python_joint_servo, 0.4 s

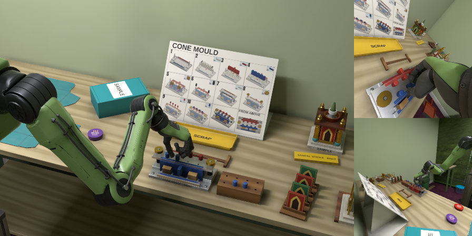R joints 7 32 114 -102 56, 456 -389 90, -5 -3 -100, 57 -82 0, 19, tips 15 30 124, 23 64 125, 7 64 125, -10 40 66. Torso joints 719. Base. Camera -752 -995 1180, 73 37 -57, 45 -89 1
arm.servo_j([0.118, 0.563, 1.986, -1.779, 0.970])
arm.gripper.move(0.019)
arm.move_thumb(0.015, 0.030, 0.124)
arm.move_index(0.023, 0.064, 0.125)
arm.move_middle(0.007, 0.064, 0.125)
arm.move_ring(-0.010, 0.040, 0.066)
torso.move(0.719)
base.move(0.000, 0.000, 0.000)

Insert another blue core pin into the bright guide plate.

arm.servo_j([0.209, 0.632, 1.940, -1.888, 1.052])
arm.move_thumb(0.015, 0.030, 0.125)
arm.move_index(0.023, 0.065, 0.125)
